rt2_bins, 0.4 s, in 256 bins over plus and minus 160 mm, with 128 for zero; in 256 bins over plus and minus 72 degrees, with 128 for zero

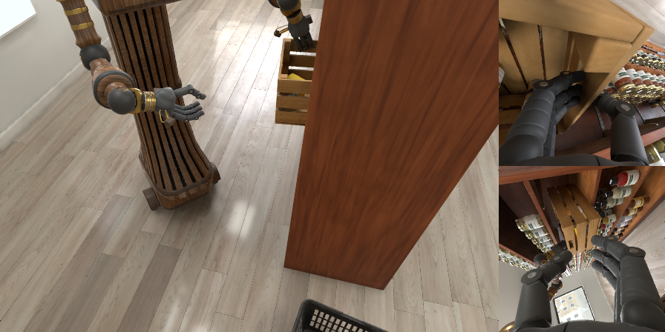R 521 -14 1047, 10 94 -33, -15 -31 -94, 29, tips 0 -24 145, 23 23 147, 0 22 147, -23 22 147. L 369 534 1024, -1 49 -87, -87 43 25, 4, tips 0 16 146, 23 -4 144, 0 -6 145, -23 -8 146. Camera 1369 -329 1715, -58 35 -74, 51 86 0

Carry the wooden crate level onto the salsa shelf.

0 128 128 127 128 128 127 198 128 128 128 128 128 128 128 128 128 128 128 128 128 128 128 128 128 128 255 128 127 127 128 128 128 128 127 128 128 128 128
